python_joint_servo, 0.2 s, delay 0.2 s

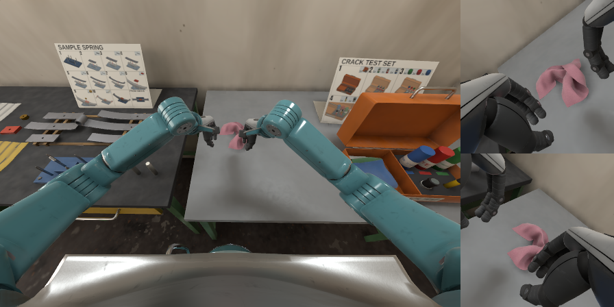R joints 45 21 -47 110 27 -89 52, 486 -62 958, -8 17 -98, 99 10 -6, 21, tips 15 29 124, 21 64 125, 4 66 125. L joints 50 25 -53 108 30 -84 57, 500 67 959, -6 -17 -98, -99 10 4, 20, tips 15 -30 124, 21 -65 125, 4 -66 125. Torso joints 352. Base. Head 0 54. Camera 126 0 1398, 58 0 -81, 0 -100 0
right.servo_j([0.782, 0.371, -0.822, 1.923, 0.463, -1.561, 0.916])
right.gripper.move(0.021)
right.move_thumb(0.015, 0.029, 0.124)
right.move_index(0.021, 0.064, 0.125)
right.move_middle(0.004, 0.066, 0.125)
left.servo_j([0.878, 0.443, -0.924, 1.888, 0.532, -1.473, 0.987])
left.gripper.move(0.020)
left.move_thumb(0.015, -0.030, 0.124)
left.move_index(0.021, -0.065, 0.125)
left.move_middle(0.004, -0.066, 0.125)
torso.move(0.352)
base.move(0.000, 0.000, 0.000)
head.move(0.001, 0.948)

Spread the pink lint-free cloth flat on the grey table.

right.servo_j([0.776, 0.300, -0.833, 1.725, 0.438, -1.393, 0.883])
right.gripper.move(0.020)
right.move_thumb(0.014, 0.029, 0.124)
right.move_index(0.021, 0.064, 0.126)
right.move_middle(0.004, 0.065, 0.125)
left.servo_j([0.889, 0.361, -0.911, 1.624, 0.523, -1.277, 0.915])
left.gripper.move(0.019)
left.move_thumb(0.015, -0.029, 0.124)
left.move_index(0.021, -0.064, 0.125)
left.move_middle(0.004, -0.064, 0.125)
